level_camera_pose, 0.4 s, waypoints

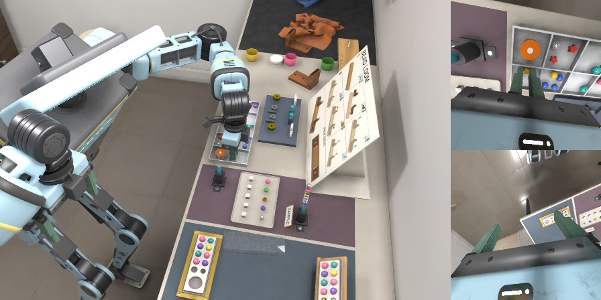R -291 694 478, 0 100 0, 42 0 91, 110. L 31 1007 916, 0 100 0, 27 0 96, 13. Base. Camera 1031, 0 73 68, 100 0 0
R427674370500600500542500591110 L508752479500600500527500596013 B500500500

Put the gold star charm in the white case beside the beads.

R427673370 L510736476501600500530499595010
